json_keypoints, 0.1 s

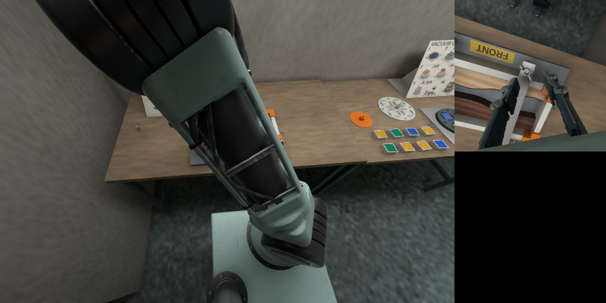R 390 148 983, 0 1 -100, -54 84 1, 46. Base. Head -5 58. Camera -13 128 1552, 53 -4 -85, -9 -100 0
{"arm": {"points": [390.4, 147.0, 1102.7, 408.2, 119.9, 982.5, 372.3, 175.5, 982.9]}, "base": [0.0, 0.0, 0.000], "head": [-0.086, 1.011]}

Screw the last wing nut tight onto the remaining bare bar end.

{"arm": {"points": [417.7, 184.0, 1102.7, 442.9, 162.4, 982.7, 391.9, 204.7, 982.7]}, "base": [0.1, -0.1, 0.000]}
